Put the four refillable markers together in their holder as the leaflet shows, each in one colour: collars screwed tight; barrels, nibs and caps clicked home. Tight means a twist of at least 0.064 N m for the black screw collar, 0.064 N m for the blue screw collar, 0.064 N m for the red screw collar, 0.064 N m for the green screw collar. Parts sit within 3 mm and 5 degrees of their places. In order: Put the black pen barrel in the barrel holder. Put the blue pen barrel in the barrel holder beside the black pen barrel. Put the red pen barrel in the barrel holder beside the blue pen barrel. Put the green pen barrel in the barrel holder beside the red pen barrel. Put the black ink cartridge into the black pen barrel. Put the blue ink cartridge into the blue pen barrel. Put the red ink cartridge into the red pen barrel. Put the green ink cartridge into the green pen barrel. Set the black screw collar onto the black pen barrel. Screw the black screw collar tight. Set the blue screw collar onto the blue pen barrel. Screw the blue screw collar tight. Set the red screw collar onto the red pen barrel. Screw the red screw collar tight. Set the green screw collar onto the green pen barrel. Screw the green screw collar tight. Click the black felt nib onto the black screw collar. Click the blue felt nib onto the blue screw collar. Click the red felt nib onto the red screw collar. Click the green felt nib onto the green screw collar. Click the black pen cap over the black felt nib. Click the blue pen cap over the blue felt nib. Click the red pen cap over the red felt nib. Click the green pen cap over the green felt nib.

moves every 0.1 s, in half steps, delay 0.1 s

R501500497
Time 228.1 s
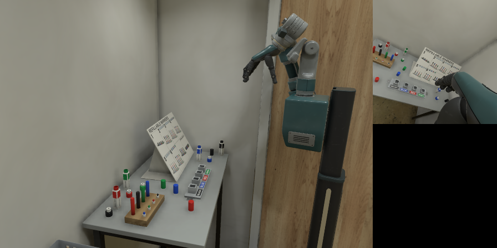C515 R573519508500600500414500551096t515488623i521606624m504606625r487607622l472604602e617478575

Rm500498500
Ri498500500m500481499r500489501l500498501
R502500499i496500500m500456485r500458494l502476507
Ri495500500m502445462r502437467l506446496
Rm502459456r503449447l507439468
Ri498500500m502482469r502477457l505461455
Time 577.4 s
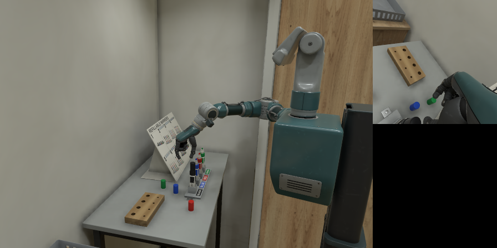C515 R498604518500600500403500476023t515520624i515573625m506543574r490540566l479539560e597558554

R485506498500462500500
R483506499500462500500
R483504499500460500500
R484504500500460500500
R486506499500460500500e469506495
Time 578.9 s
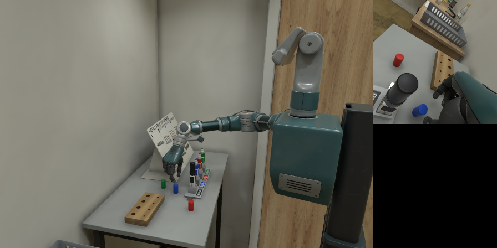C515 R487632519500600499451500413023t515520624i515573625m506543574r490540566l479539560e577573548

R501498497
hold
R501502497
R501516497
R501532495
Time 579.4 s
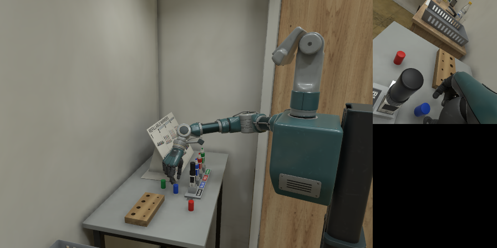C515 R487635519500600500451500413023t515520624i515573625m506543574r490540566l479539560e577574548

R501538495
R501534495
R501520497
hold
hold
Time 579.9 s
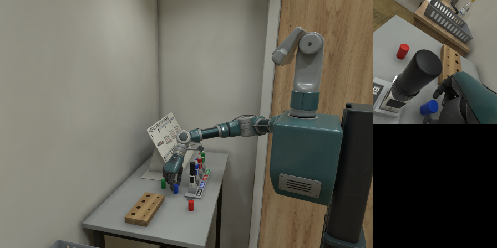C515 R487641519500600500451500413023t515520624i515573625m506543574r490540566l479539560e576577547

hold
Rt500504500i500496500
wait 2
Rt500503500i499496500
Rt500503500
Ri500496500
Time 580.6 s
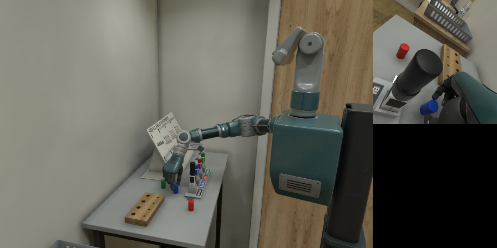C515 R487641519500600500451500413016t515525624i515569625m506543574r490540566l479539560e576577547

Rt500503500i500496500
Rt500503500i500496500
Rt500503500i500496500
Rt500503500i500496500
Rt500499500i500499500
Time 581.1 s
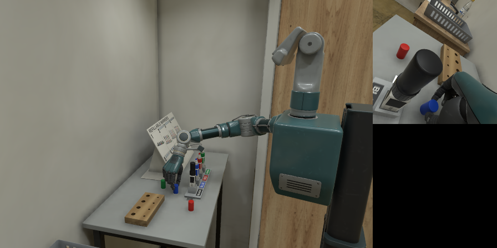C515 R487641519500600500451500413010t515529624i515564626m506543574r490540566l479539560e576577547

Rt501505499i501495498m500500499r500500499l500500499
Rt501510497i502490496m500500497r500500497l500500497
Rt501514496i502487496
R501486497m500500497r500500497l501500497
R502462499i501489497m500500497r500500497l501501497
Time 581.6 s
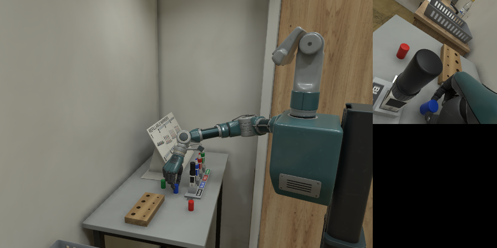C515 R487640519500600500451500413008t515530624i516563625m506544571r490540563l479539557e576577547

R505432501501502502500m500500497
R512410504500504500500m500500497r500500497l500500498e518458515
R522400513502506499500m500500497r500500497l500500498
R533398520502510499500
R546406526500514500500m500500497r500501498l500501498
